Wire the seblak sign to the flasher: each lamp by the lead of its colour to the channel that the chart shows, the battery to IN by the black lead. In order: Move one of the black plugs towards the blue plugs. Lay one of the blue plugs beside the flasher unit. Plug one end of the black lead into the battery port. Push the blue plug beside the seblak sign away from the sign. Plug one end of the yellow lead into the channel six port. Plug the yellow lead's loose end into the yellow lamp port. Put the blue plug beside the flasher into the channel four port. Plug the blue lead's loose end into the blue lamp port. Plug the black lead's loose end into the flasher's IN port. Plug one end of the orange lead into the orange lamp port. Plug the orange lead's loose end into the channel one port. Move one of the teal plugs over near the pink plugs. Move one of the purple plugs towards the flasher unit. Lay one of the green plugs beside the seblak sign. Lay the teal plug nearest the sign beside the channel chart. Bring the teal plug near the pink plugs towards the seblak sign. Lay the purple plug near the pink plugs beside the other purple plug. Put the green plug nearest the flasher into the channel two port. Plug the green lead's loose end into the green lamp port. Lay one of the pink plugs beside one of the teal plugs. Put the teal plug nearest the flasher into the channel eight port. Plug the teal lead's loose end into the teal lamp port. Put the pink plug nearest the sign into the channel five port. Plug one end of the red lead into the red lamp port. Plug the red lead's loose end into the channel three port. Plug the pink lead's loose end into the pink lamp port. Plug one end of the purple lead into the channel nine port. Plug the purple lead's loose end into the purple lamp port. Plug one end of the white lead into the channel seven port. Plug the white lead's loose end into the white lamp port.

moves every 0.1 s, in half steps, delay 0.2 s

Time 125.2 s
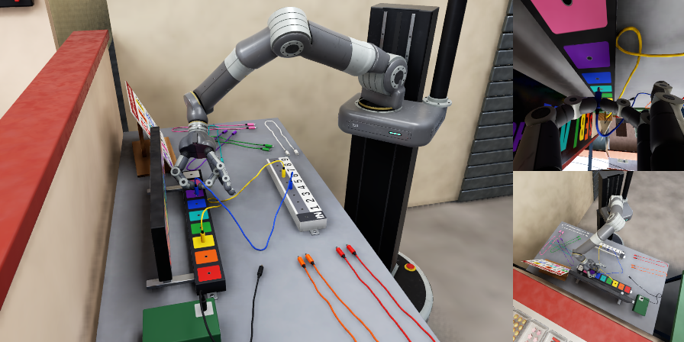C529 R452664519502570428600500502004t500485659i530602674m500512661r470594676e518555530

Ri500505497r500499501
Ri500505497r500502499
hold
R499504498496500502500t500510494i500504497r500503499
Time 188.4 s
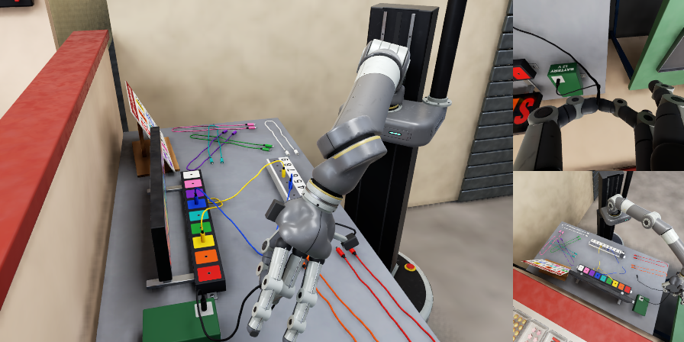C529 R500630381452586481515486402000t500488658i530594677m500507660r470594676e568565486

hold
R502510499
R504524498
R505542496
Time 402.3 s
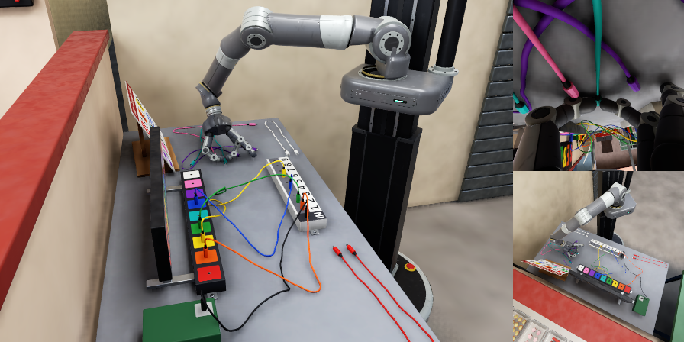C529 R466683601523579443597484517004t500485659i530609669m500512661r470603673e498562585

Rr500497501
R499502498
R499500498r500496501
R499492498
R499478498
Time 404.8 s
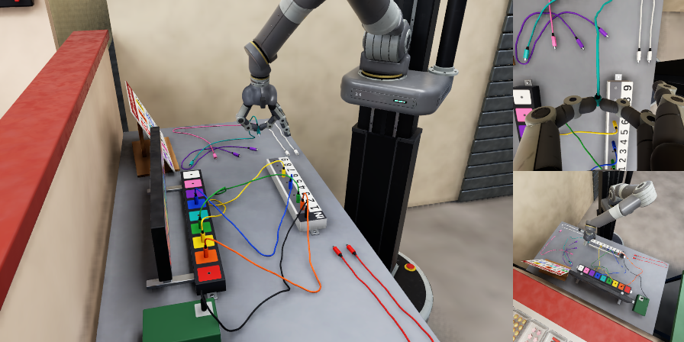C529 R501644582495596526598500519004t500485659i530600674m500512661r470595677e557517502

R540508476543498507500e633608410
R539514474546498510500e641620428
R536522477546498510500e636636446
R529534482542498510500e617646467
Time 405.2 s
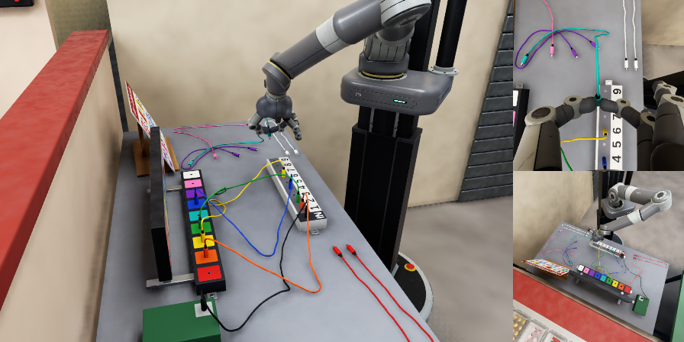C529 R509645577489583554598500521004t500485659i530600674m500512661r470595677e586540483

R522546486535498509500e597646487
R515558493522500505500
R506568499e536612506
R501558502502500499500e522592510
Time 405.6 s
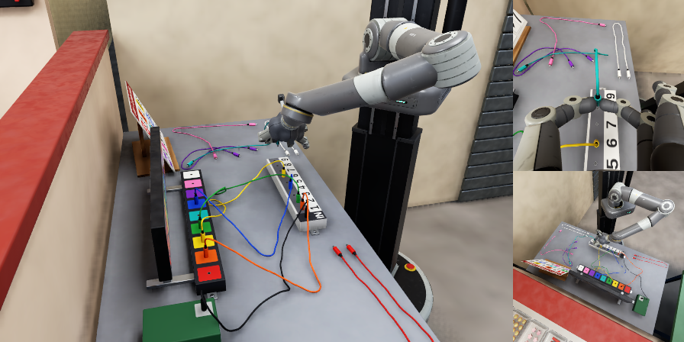C529 R515653574482563576597501523004t500485659i530600674m500512661r470595677e607570479

R500538500e512552508
R501518497e500520504
R500506500e498504501
Re496498500
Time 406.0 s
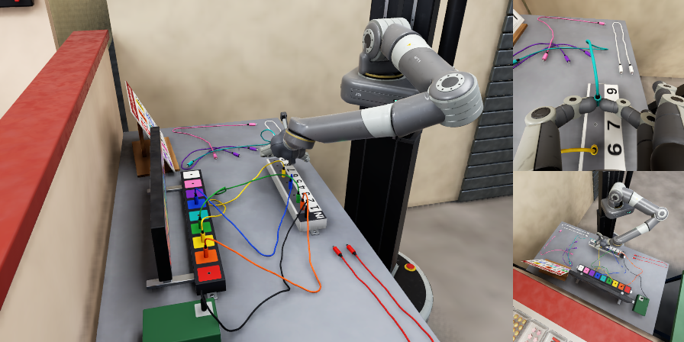C529 R516664574482561577597500523004t500485659i530600674m500512661r470595677e611585481

Ri500499500m500470478
hold
R501502502498490501500
R500506504498478501500t500521484i500497501
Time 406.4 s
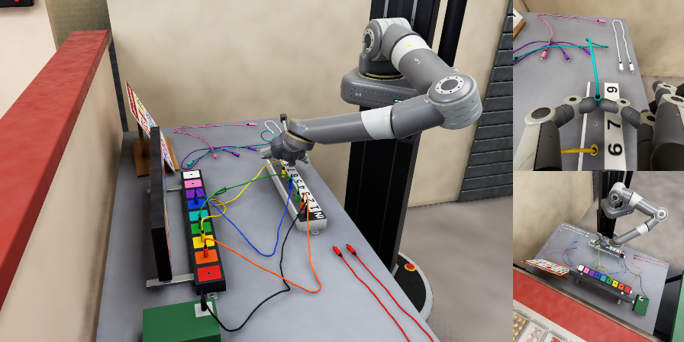C529 R516664574482561577597500523004t500485659i530599675m500512661r470595677e610584481

R501506506499474503500
R501506506499474503500i500496501
R499506507499472503500
R499506507499472503500
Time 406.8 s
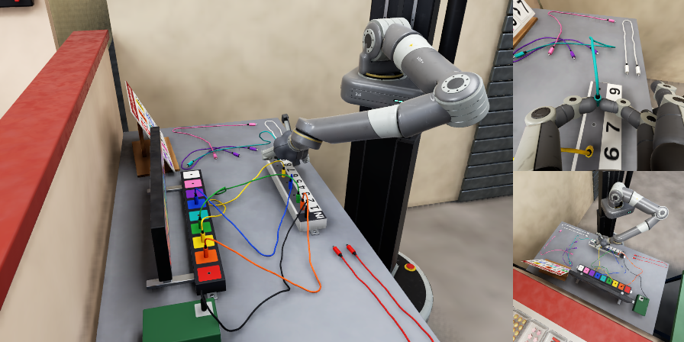C529 R515665575470562573593502537004t500485659i530597675m500512661r470595677e617583482

R501504506499482503500
hold
hold
hold
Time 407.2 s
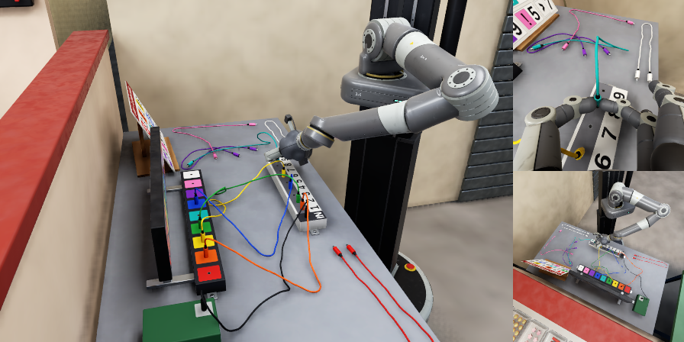C529 R515666576458561567586503552004t500485659i530594676m500512661r470595677e618579482

R500506500500498500500
R500512500500496500500
R498514501
R500514500
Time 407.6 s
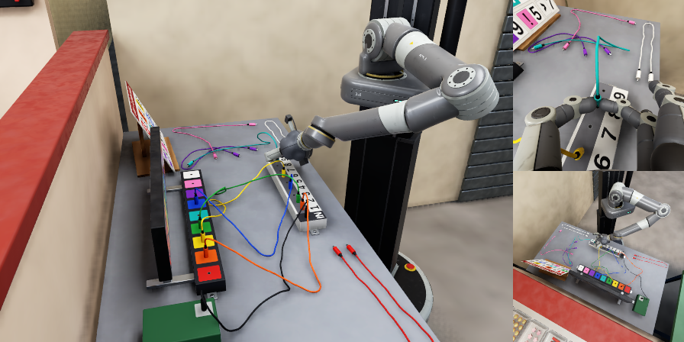C529 R515667576457561566585503553004t500485659i530594676m500512661r470595677e618580482

R500514500t500521485m500469477
R500512500
hold
hold
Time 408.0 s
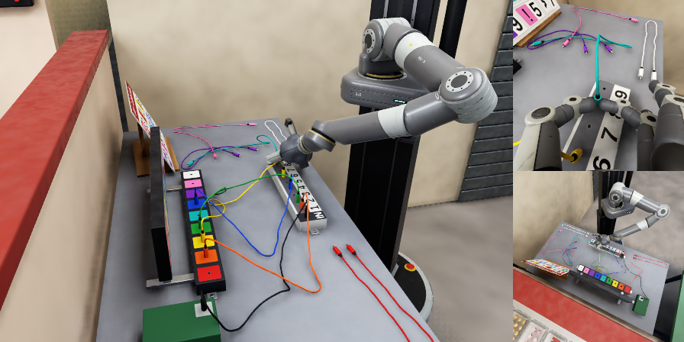C529 R515670576456561566585503553004t500485659i530594676m500512660r470595677e617582482

hold
hold
R501510497
R501518497
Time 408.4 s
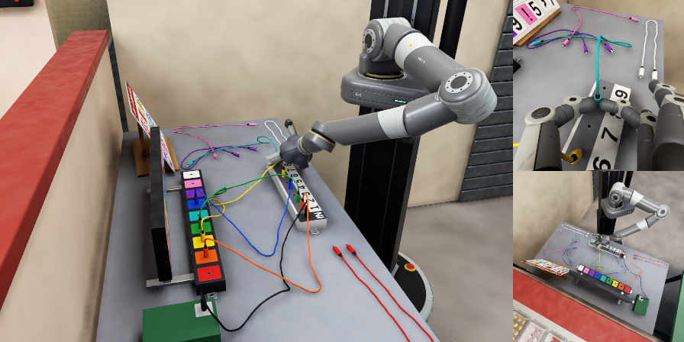C529 R515670576456561566585503553004t500485659i530594676m500512660r470595677e617582482

R501520497
R501522497
R502516499
R500514500
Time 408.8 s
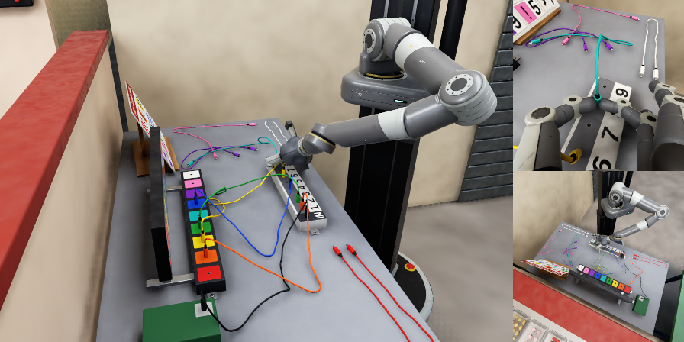C529 R515672576456561566585504553004t500484659i530594676m500512660r470595677e618584482

R500512500
R500510500
R500508500
hold
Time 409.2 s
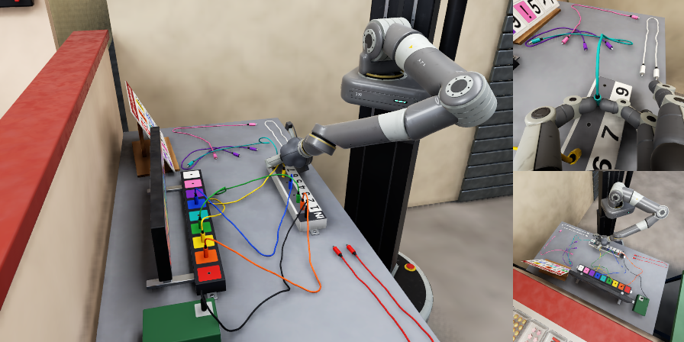C529 R515672576456561566585504553004t500484659i530594676m500512660r470595677e618584482

hold
R500500500
hold
hold
hold
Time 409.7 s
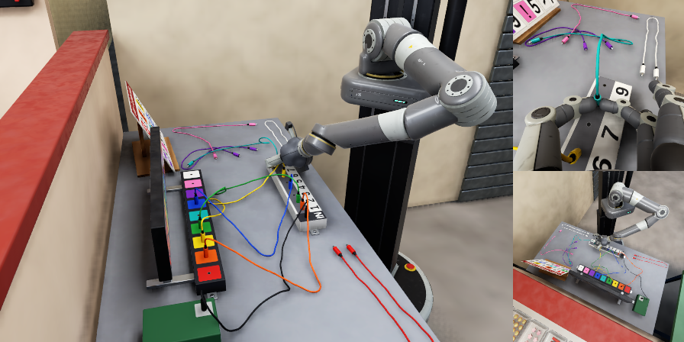C529 R515672576456562566585504553004t500484659i530594676m500512660r470595677e618583482

Rt500520486i500502500m500471479r500501499
Rt500512491i500511495m500482487r500511494
Rt500500497i500522488m500499496r500522487
Rt500494500i500517490m500508500r500519489
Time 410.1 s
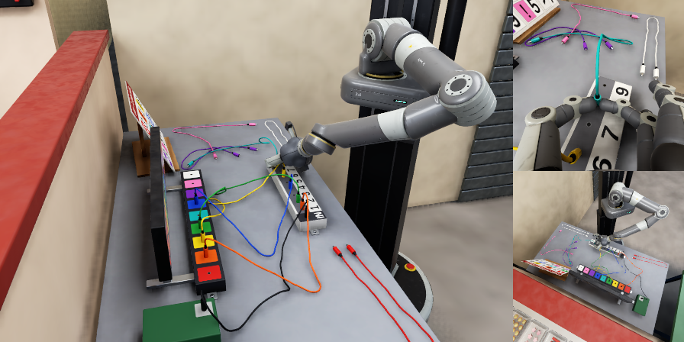C529 R515672576456562566585503553004t500484659i530596676m500512660r470595676e618583482

Rt500493500i500516489m500509500r500516489
R500500500t500493500i500511491m500509502r500512490
Rt500494499i500510492m500504501
Rm500501500r500506495
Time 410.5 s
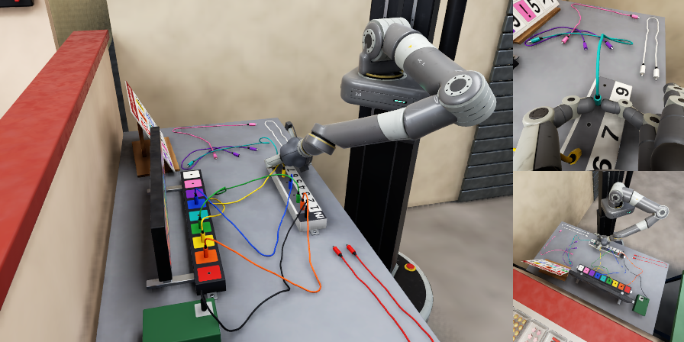C529 R515672576456562566585503553015t500480659i530617664m500518660r470617664e618583482

hold
hold
hold
R502504499t500501500
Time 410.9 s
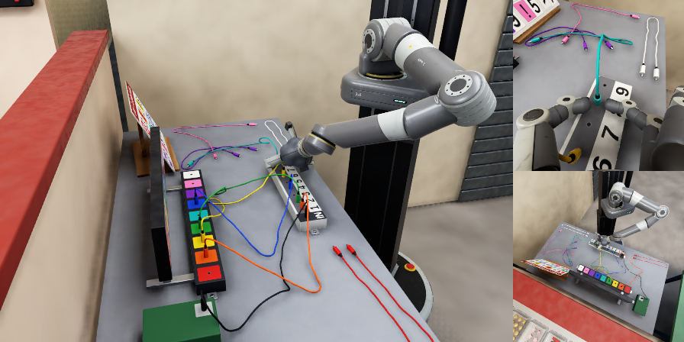C529 R515672576456562566585503553021t500476657i530625657m500520660r470625657e618583482

R504500494
R509486485t500502500
R516472477
R521458473t500502501
R516448473
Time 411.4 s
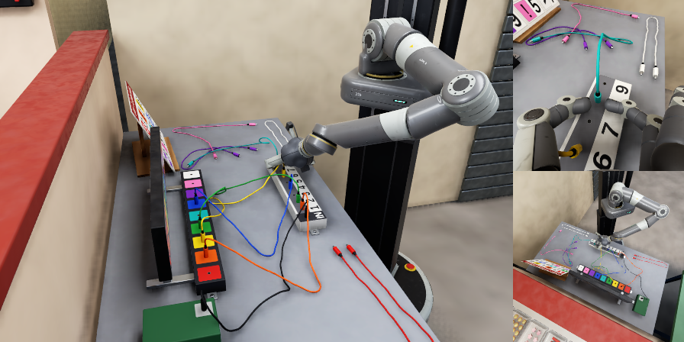C529 R517671574456562566585503553020t500477657i530625657m500520660r470625657e623581483

R510442483
R502436490
R495428494497500499500
R479432487488502497500
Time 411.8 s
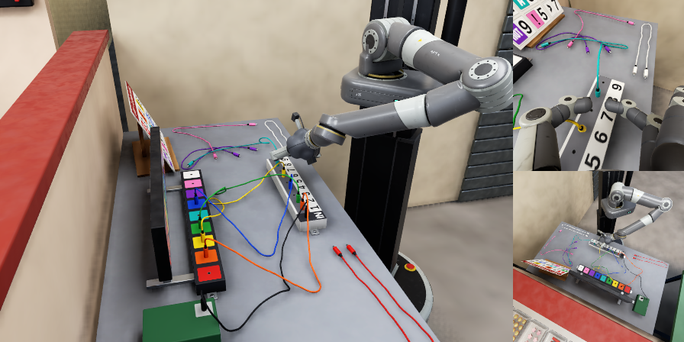C529 R520658569456562565585503553019t500478658i530625657m500520660r470625657e631572485

R456450476473506494500e417390480
R434468466464508492500e379376484
R421482461459508492500
R416490459458510490500
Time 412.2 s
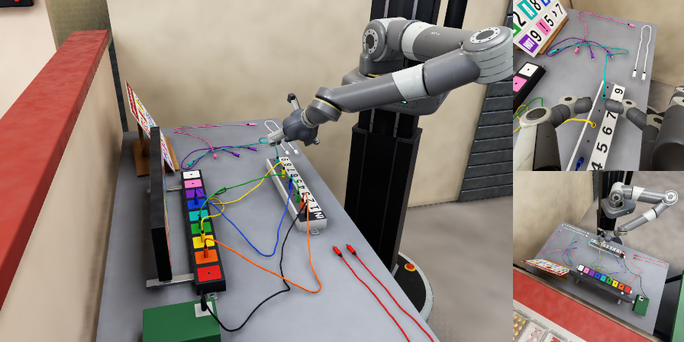C529 R513646564461572557586508550019t500478658i530625657m500520660r470625657e615549482

R411494459457512491500
R404496457457516491500
R397496461456518489500
R393498471458520490500
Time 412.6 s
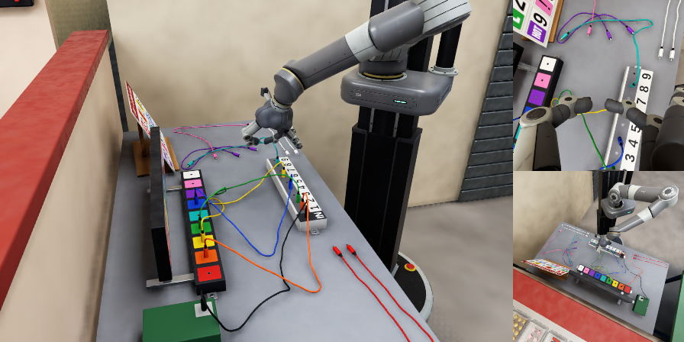C529 R495644554471590533591516538019t500478658i530625657m500520660r470625657e582528488

R391498485461524491500
R401498503465524491500
R411500522469522494500
R417500546470524496500
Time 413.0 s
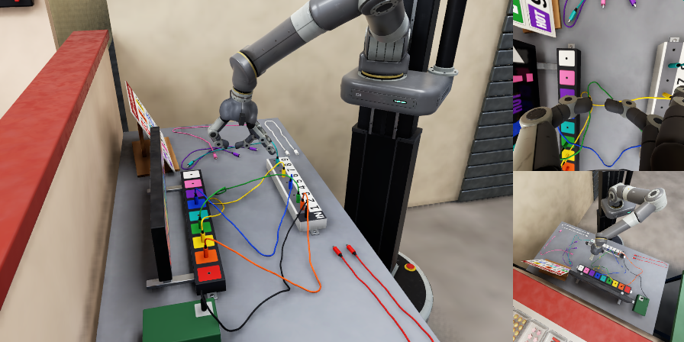C529 R471644549482598510597517516019t500478658i530625657m500520660r470625657e552524500

R424502565467524495500
R437506579467522495500
R448510585468520497500
R456520592465520496500e403540607
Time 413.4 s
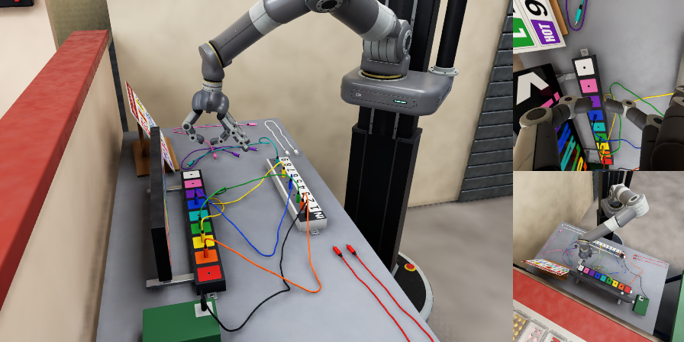C529 R453644560486598490599514495019t500478658i530625657m500520660r470625657e528525520

R459536604460520494500e398582609
R461552605457516493500e405608615
R470562594461512491500e421616618
R478566582464512492500e442602629
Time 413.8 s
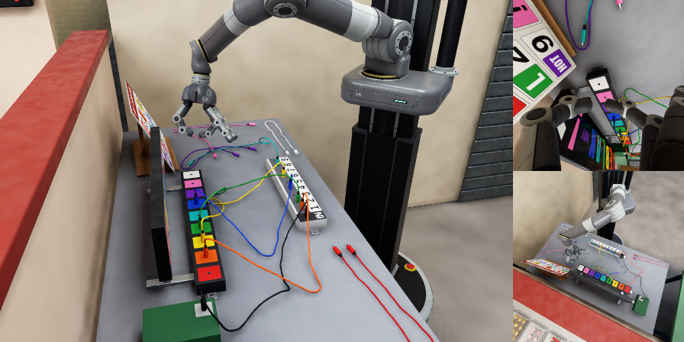C529 R443649581487593466597505477019t500478658i530625657m500520660r470625657e507540544

R483570569466510493500e460592632
R487572559472508495500
R491560535481504497500
R499540512493502499500
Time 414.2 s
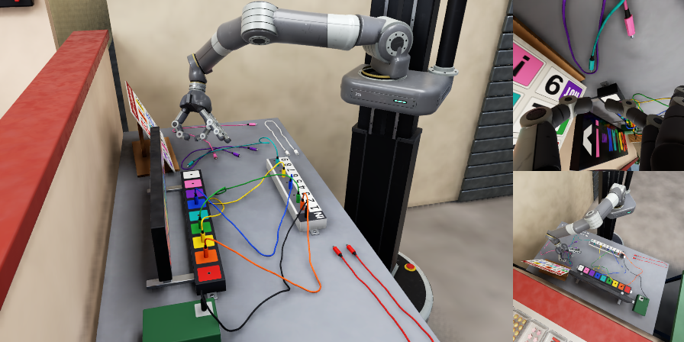C529 R437663598490582444595491470019t500478658i530625657m500520660r470625657e498561572

R503522497
R503510497500502500500
hold
hold
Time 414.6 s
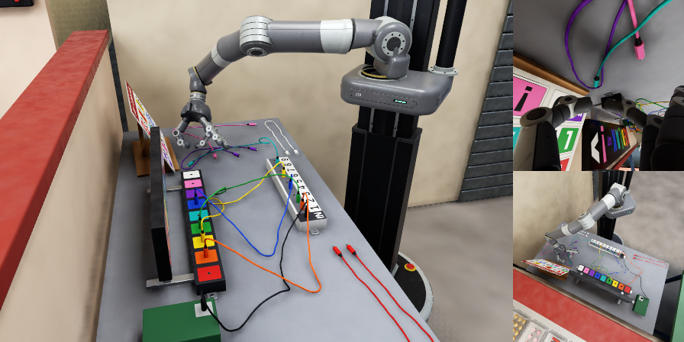C529 R436670601490579439595489470019t500478658i530625657m500520660r470625657e498566577

R501500497
Re501488506
Re502472523
Re503466531
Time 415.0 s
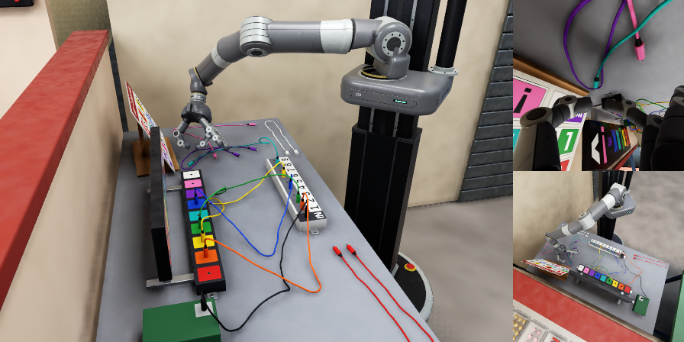C529 R437670601490579439594489469019t500478658i530625657m500520660r470625657e498565577

Re504468533
Re506468532
Re507470534
Re508474532
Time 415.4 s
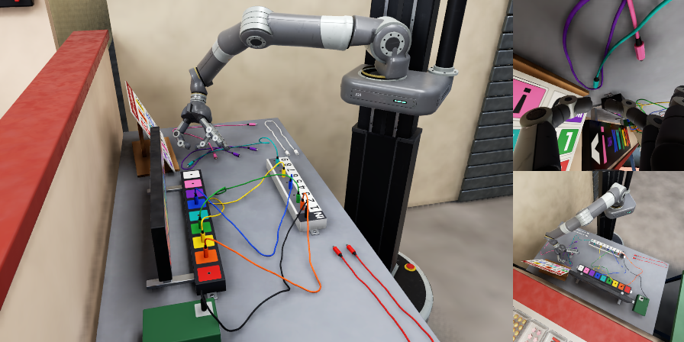C529 R437670601490579439594489469019t500478658i530625657m500520660r470625657e499558585

Re508476533
R500498500
hold
R500500500
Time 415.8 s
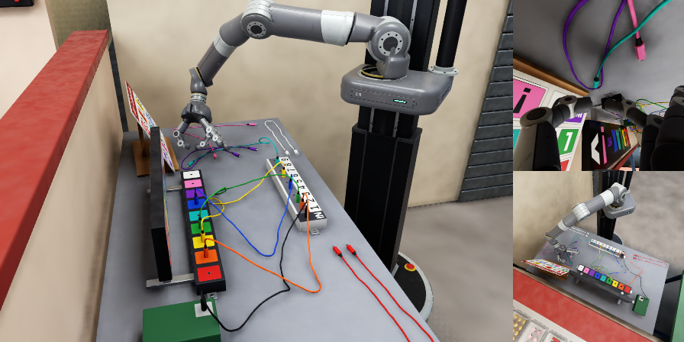C529 R437670601489579439594489469019t500478658i530625657m500520660r470625657e500553591

hold
hold
R498518490500504500500
R493536479499508498500t500504498i500498501m500493497r500497502
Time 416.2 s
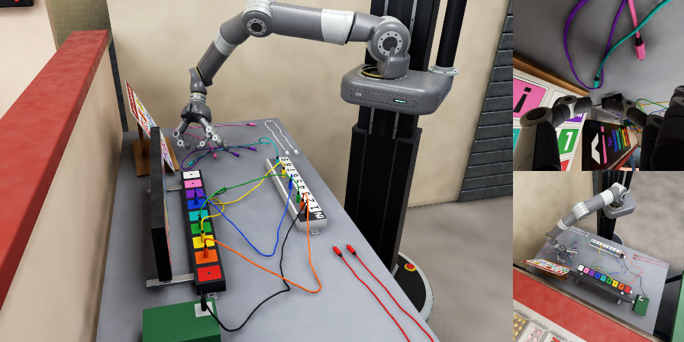C529 R436670601490579439594489469019t500478658i530625657m500520660r470625657e500554591

R492544477501510497500t500503500i500500499m500497500r500500499
R494540483502508499500t500506497i500499501m500491496r500498502
R498532490t500501501i500502498m500501502r500502498
R498522496t500504498i500497503m500492497r500498502
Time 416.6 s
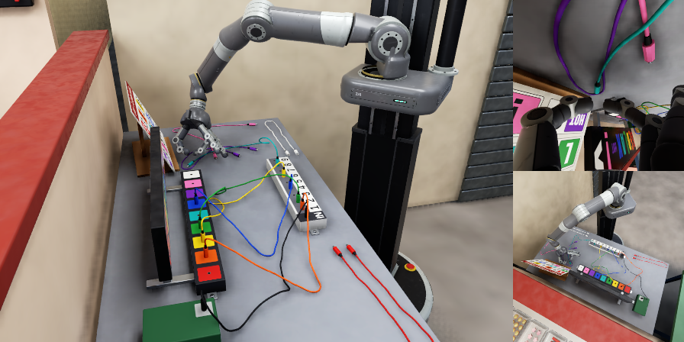C529 R435678597488579440592487464012t500481657i530623658m500516659r470623658e499559589

R500514500t500499501i500499500m500503502r500501499
R502510499
Rt500498501i500503497m500505502
Ri500503497
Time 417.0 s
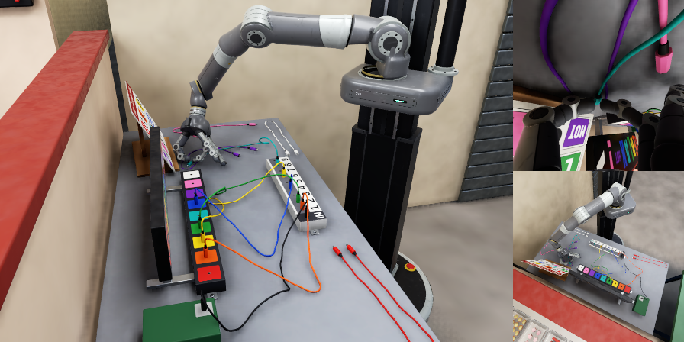C529 R435683597487579440592487463007t500483657i530619662m500513658r470623658e499562589

Ri500503497
Rt500499501
Rt500504500i500507494m500496500
Rt500505500
Rt500505500m500495500
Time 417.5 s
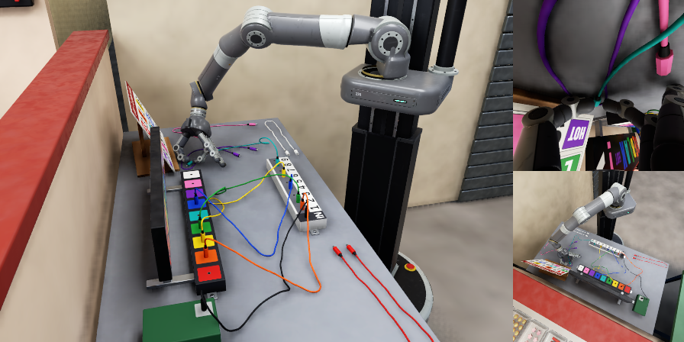C529 R435683597487579440592487463012t500482658i530618663m500517660r470624657e499562589

Rt500504500m500495500
Rt500499500m500499500
Rt500507495i500499501m500488493r500497503
Rt500514491i500495504m500477485r500493506
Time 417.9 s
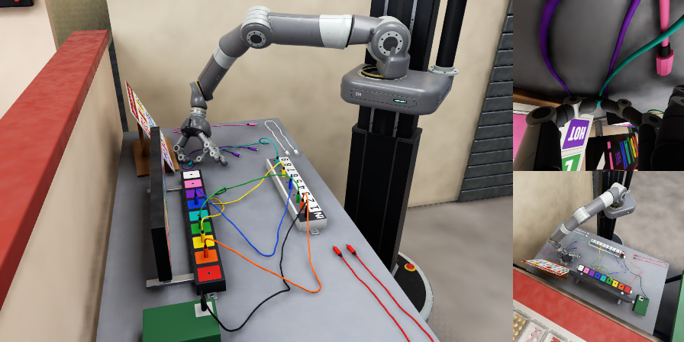C529 R435683597487579440592488463005t500485659i530624658m500513661r470624657e499562589

Rt500520487i500491507m500470478
Ri500491507r500492506
Rt500520486i500492506r500492506
Ri500492506m500470478r500492506
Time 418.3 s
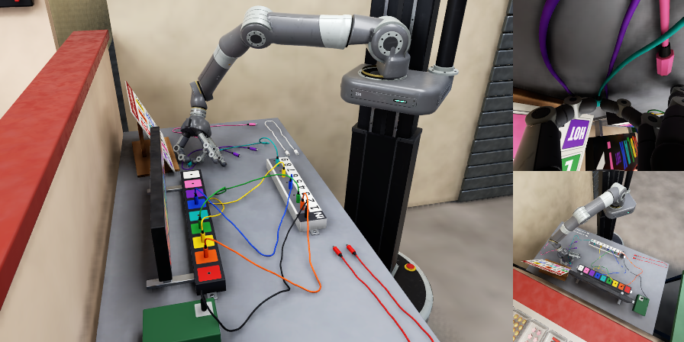C529 R435683596487579440592488463004t500485659i530618663m500512660r470618662e499562589

Rt500521485i500492505r500492505
Ri500492505r500492505
Ri500492505r500492505
Ri500492505r500492505
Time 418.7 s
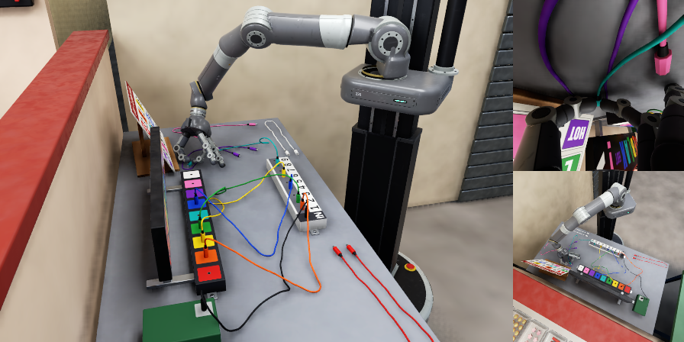C529 R435683596487579440592487463004t500485659i530614666m500512660r470609669e499562589

R498500501i500492505r500492504
R498492501
R498478501i500492505
R499454498i500492505r500496501
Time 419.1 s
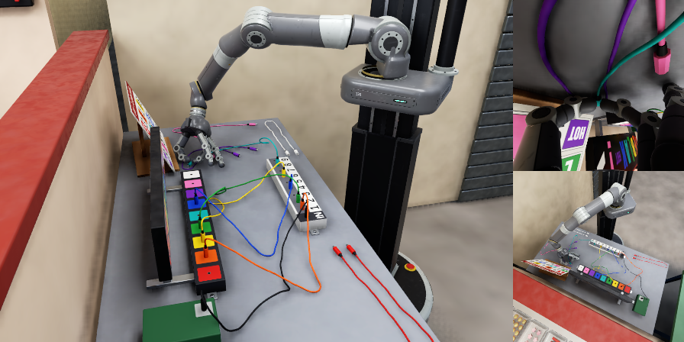C529 R435682597488579440592486463004t500485659i530611667m500512660r470599674e499561589

R502432499i500492505
R500414500i500492504
R500404500
R501396488503498503500
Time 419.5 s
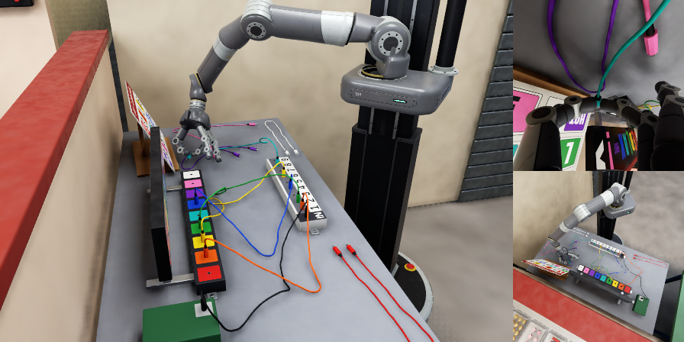C529 R435671596487579440592488463004t500485659i530601674m500512660r470595676e500550586

R506398473510494507500i500497501
R513408446523488512500
R520420421534484518500
R522442407539482520500e568400382
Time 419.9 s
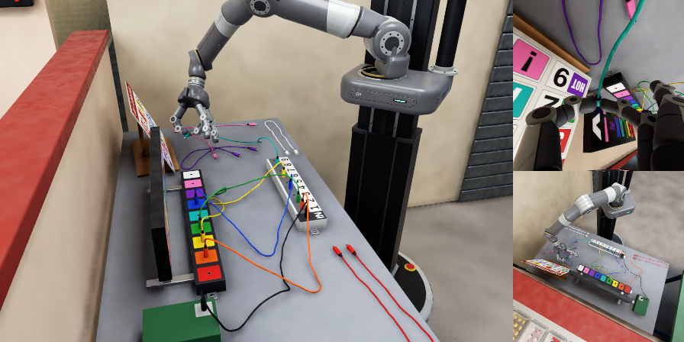C529 R436649593484582445593494465004t500485659i530595676m500512660r470594676e506529575

R522464407541480519500e572418397
R522478411543480518500e574436401
R521488414542480516500e571458398
R520496412541480514500
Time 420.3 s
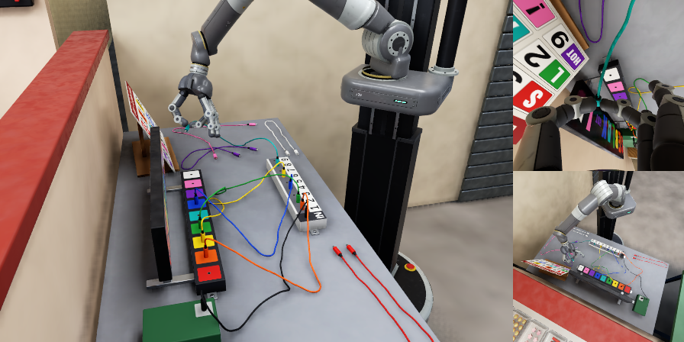C529 R440637574477592468596517480004t500485659i530595676m500512660r470594676e522509551

R517500416541482513500
R517502420540482511500
R518502422537482510500
R518502422537484510500
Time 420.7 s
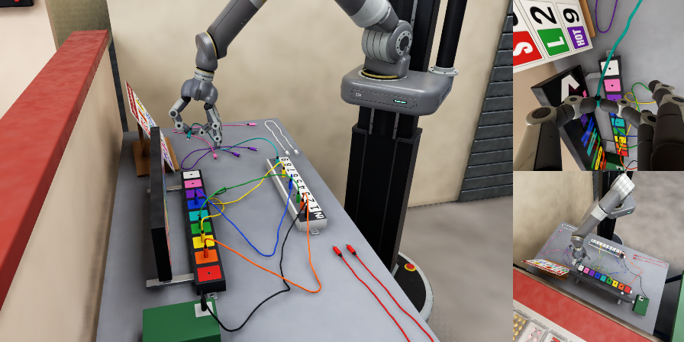C529 R444637556470595493595531502004t500485659i530595676m500512660r470594676e536507529

R516502423539484509500
R516502423540484506500
R516502423539484504500
R517504420541484504500
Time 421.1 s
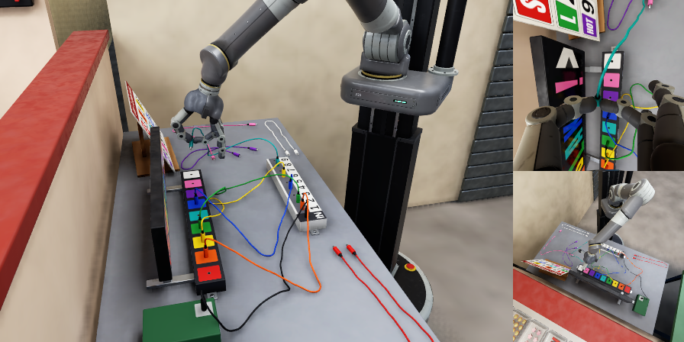C529 R448637540463592515592533523004t500485659i530595676m500512660r470594676e553517505

R518504413545484504500
R520506408547482503500
R522512407549482502500
R520528408550484499500
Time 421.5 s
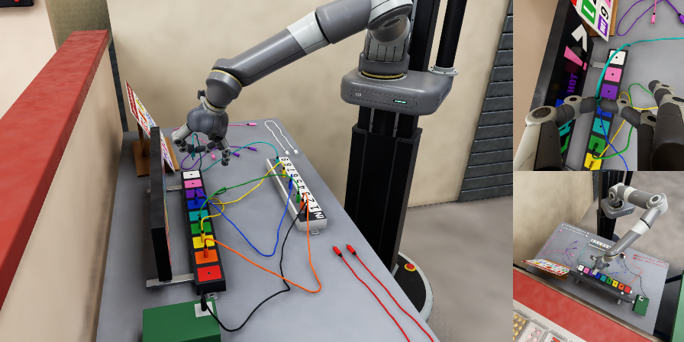C529 R452637522458582538587524544004t500485660i530594676m500512660r470594676e573542485

R519546410549486498500
R514572434537492499500
R509590461522496499500
R501588488510498498500e488586508
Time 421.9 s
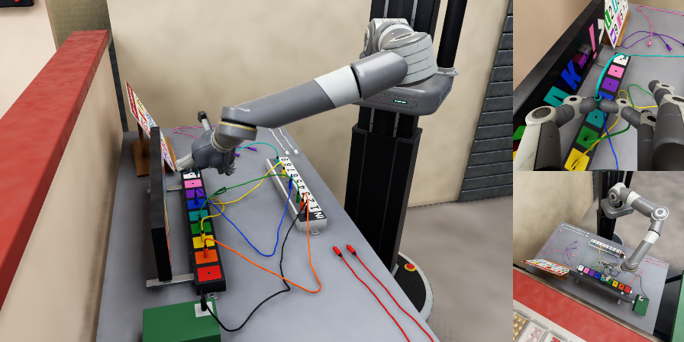C529 R456643502453565559580505559004t500485660i530594676m500512660r470594676e581570479

R499576498e500580511
R500554500500498500500
R502532499
R500514500
